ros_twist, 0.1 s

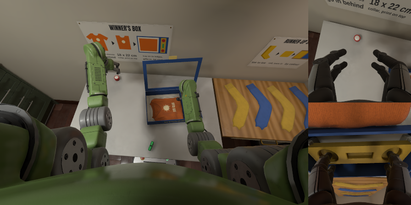R 505 -244 47, 6 -36 -93, 99 14 0, 126, tips 19 -75 147, 18 75 147, -18 74 147, -18 -74 147. L 618 321 225, 36 8 -93, 20 -98 0, 64, tips 18 40 147, 18 -40 146, -18 -40 147, -18 40 147. Base. Camera 96 5 867, 44 3 -90, 7 -100 0

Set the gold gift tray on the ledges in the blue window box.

right_twist: {linear: {x: 0.000, y: 0.001, z: 0.042}, angular: {x: 0.00, y: 0.00, z: 0.00}}
right_gripper: {position: 0.126}
right_thumb: {thumb_x: 0.000, thumb_y: 0.000, thumb_z: 0.000}
right_index: {index_x: 0.000, index_y: 0.000, index_z: 0.000}
right_middle: {middle_x: 0.000, middle_y: 0.000, middle_z: 0.000}
right_ring: {ring_x: 0.000, ring_y: 0.000, ring_z: 0.000}
left_twist: {linear: {x: 0.000, y: 0.000, z: 0.000}, angular: {x: 0.00, y: 0.00, z: 0.00}}
left_gripper: {position: 0.065}
left_thumb: {thumb_x: 0.000, thumb_y: 0.000, thumb_z: 0.000}
left_index: {index_x: 0.000, index_y: 0.000, index_z: 0.000}
left_middle: {middle_x: 0.000, middle_y: 0.000, middle_z: 0.000}
left_ring: {ring_x: 0.000, ring_y: 0.000, ring_z: 0.000}
cmd_vel: {linear: {x: 0.000, y: 0.000}, angular: {z: 0.00}}
